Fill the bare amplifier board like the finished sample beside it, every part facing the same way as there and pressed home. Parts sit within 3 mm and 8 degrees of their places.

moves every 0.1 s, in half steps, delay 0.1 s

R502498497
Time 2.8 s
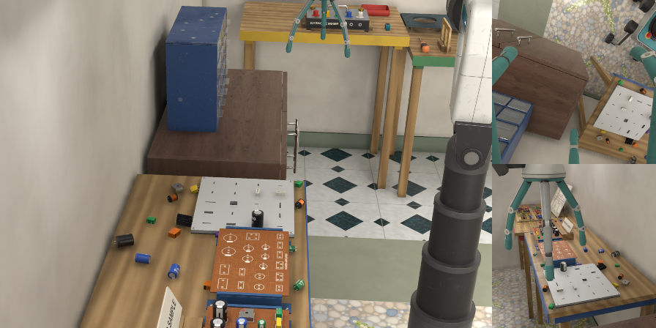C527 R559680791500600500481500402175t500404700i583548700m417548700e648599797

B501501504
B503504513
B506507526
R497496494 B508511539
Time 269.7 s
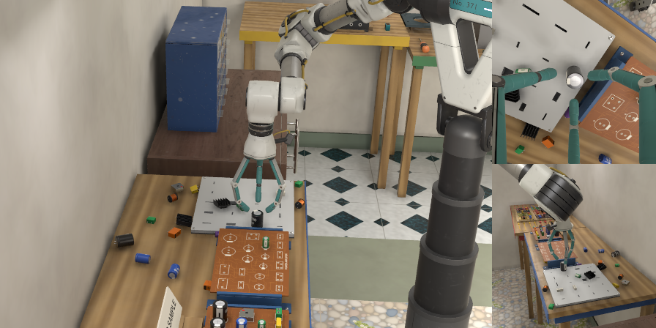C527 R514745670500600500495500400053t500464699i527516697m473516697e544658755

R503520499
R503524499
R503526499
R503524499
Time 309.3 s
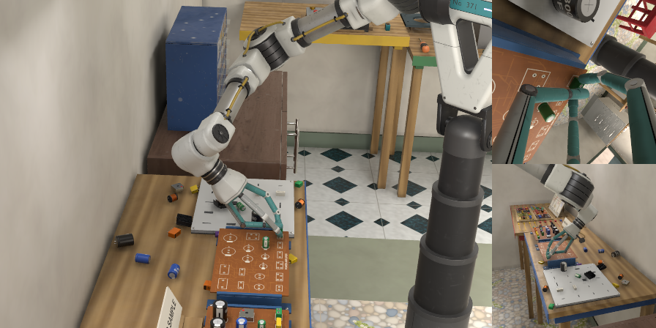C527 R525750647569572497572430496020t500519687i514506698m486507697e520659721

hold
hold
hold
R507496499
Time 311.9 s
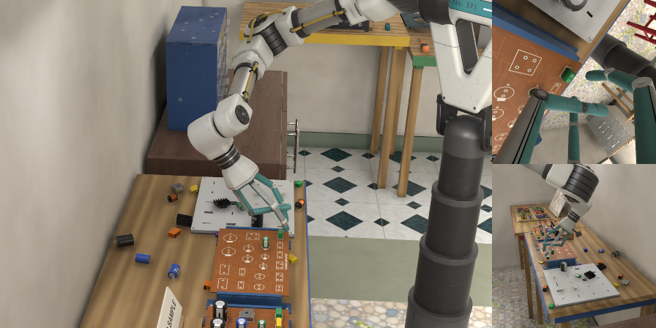C527 R527744647556582493583444505053t500545664i523513699m476513699e520653729

R541480493469476563500
R543488492470476566500
R546496492471474567500
R547502490476474567500
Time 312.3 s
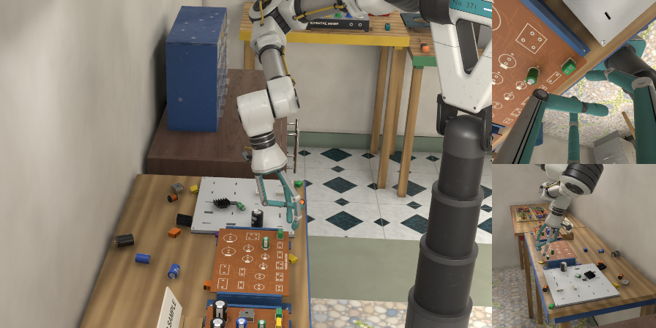C527 R531743646524596483595480524053t500545664i523513699m476513699e523644742

R544510488478474568500
R540518486481474570500
R537526487483474571500
R536532486485474572500
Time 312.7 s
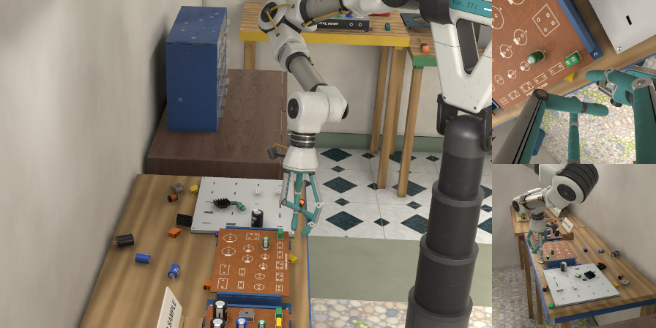C527 R536746643489596473590521539053t500545664i523513699m476513699e529648748

R530536487488478567500
R525538489492482560500
R516536488495486545500
R507532488497492533500
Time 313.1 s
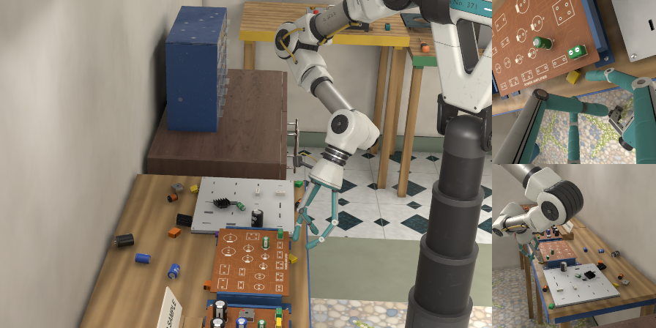C527 R538752641459584465570553547053t500545664i523513699m476513699e540663748

R500520491
R500510496500498509500
hold
hold
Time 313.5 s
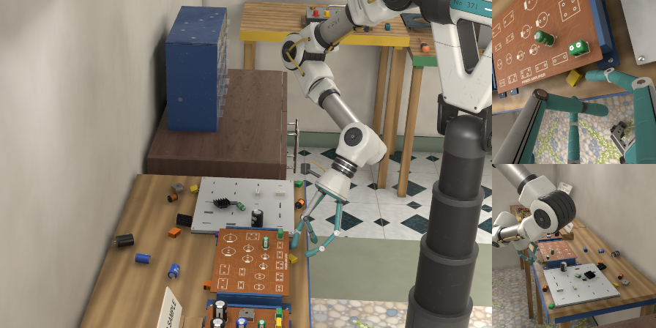C527 R538755640451579463563561549053t500545664i523513699m476513699e545669746

hold
hold
hold
R501498498
R499498497
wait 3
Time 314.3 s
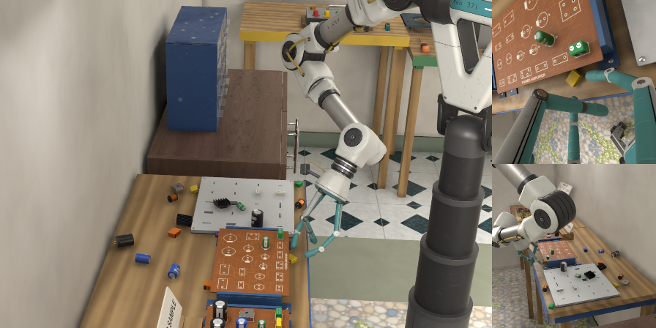C527 R538755640451579463562561549053t500545664i523513699m476513699e545669746

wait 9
R494506494498498499500
R485512489497496501500
R480514486
R483514486
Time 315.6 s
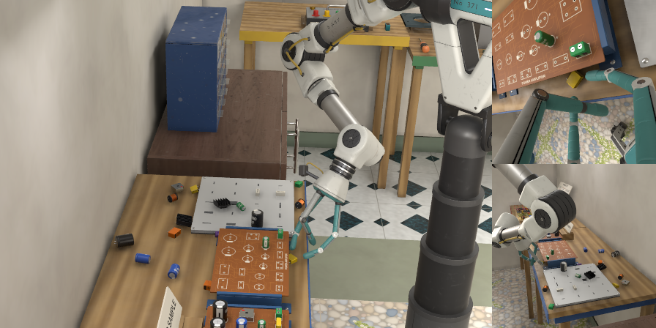C527 R537756639452579462562561549053t500545664i523513699m476513699e544669746

R488510489500498500500
hold
R498502496
Ri501502501m501501500
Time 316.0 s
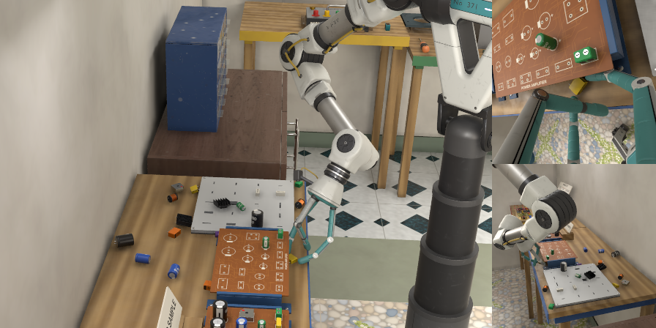C527 R534758637452579461561562549053t500545664i523512699m477513699e544670745

R501500498m501502501
Ri502504501m501503501
Ri502505501m501504501
Ri502505501
Ri482491497m518491497
Ri480490495m520489495
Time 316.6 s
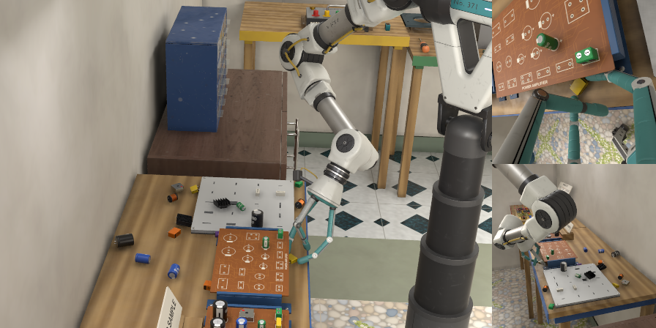C527 R534758636452579461561562549053t500545664i523513700m478513700e543669745

hold
Ri486498496m514498496
Ri487500497m514501497
hold
